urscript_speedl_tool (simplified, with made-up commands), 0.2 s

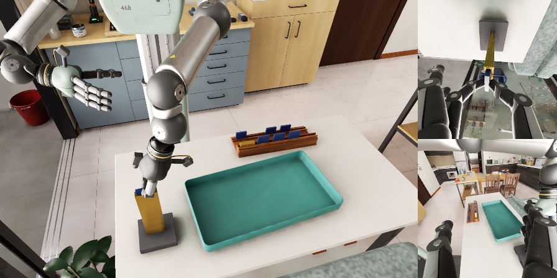R -278 403 642, 96 26 6, 7 -2 -100, 126, tips 0 -75 145, 23 74 147, 0 74 147, -23 74 147. L -171 579 420, -37 93 -2, 20 6 -98, 4, tips 0 11 144, 23 -82 144, 0 -11 146, -23 -78 145. Camera 843, 0 69 73, 100 0 0

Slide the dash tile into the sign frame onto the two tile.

right: speedl(in_tool([0.000, 0.000, 0.000, 0.00, 0.00, 0.00]), a=5)
right: rq_move(0)
right: set_thumb([0.000, 0.000, 0.000])
right: set_index([0.000, 0.000, 0.000])
right: set_middle([0.000, 0.000, 0.000])
right: set_ring([0.000, 0.000, 0.000])
left: speedl(in_tool([0.000, 0.000, 0.000, 0.00, 0.00, 0.00]), a=5)
left: rq_move(248)
left: set_thumb([0.000, 0.005, 0.000])
left: set_index([0.000, 0.000, 0.000])
left: set_middle([0.000, -0.005, 0.000])
left: set_ring([0.000, 0.000, 0.000])
